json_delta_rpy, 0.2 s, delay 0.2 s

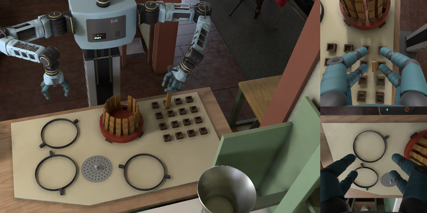R 393 -290 1140, 0 0 -100, 0 100 0, 65, tips 19 -40 131, 19 40 131, -19 40 131, -19 -40 131. L 398 253 1052, 3 -54 -84, -100 -5 0, 22, tips 19 19 131, 19 -19 131, -19 -19 131, -19 19 131. Base. Camera 1637 -260 2455, -61 24 -76, 28 96 7

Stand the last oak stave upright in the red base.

{"right": {"grip": 0.57}, "left": {"position": {"x": -0.8, "y": -0.4, "z": -12.5}, "grip": 0.11, "thumb": {"thumb_x": 0.0, "thumb_y": -3.3, "thumb_z": -0.3}, "index": {"index_x": 0.0, "index_y": 6.1, "index_z": 0.0}, "middle": {"middle_x": 0.0, "middle_y": 4.5, "middle_z": -0.6}, "ring": {"ring_x": 0.0, "ring_y": -5.3, "ring_z": 0.3}}}
